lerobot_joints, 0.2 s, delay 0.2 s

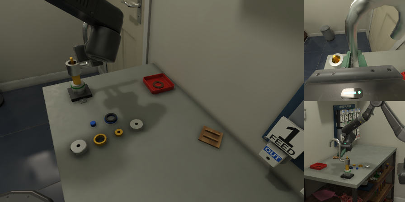R joints 13 48 76 66 71 -120, 617 40 167, 24 83 -50, 96 -28 0, 19. Torso joints 452. Base. Camera 324 -521 481, 58 48 -66, 68 -73 7
{"j1.pos": 13.2, "j2.pos": 48.4, "j3.pos": 76.5, "j4.pos": 66.0, "j5.pos": 70.9, "j6.pos": -120.0, "grip.pos": 17, "t1.pos": 452.3, "forward.pos": 0.0, "left.pos": 0.0, "turn_left.pos": 0.0}

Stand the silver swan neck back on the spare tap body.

{"j1.pos": 13.3, "j2.pos": 52.3, "j3.pos": 76.6, "j4.pos": 67.3, "j5.pos": 69.4, "j6.pos": -124.0, "grip.pos": 0, "t1.pos": 452.4, "forward.pos": 0.0, "left.pos": 0.1, "turn_left.pos": 0.0}
